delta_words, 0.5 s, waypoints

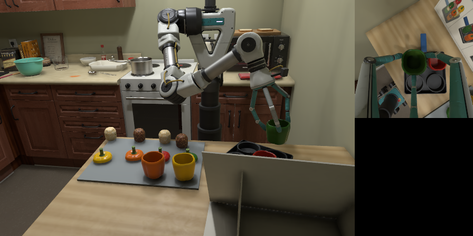R 326 396 798, 32 91 -28, -92 22 -34, 73, tips 0 -42 199, 38 21 199, -37 22 199. Base. Camera 544, -2 40 91, 100 4 0

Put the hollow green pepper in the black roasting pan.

R down 53 near 1 close 15t500510499i486492498m513493498 B500500500
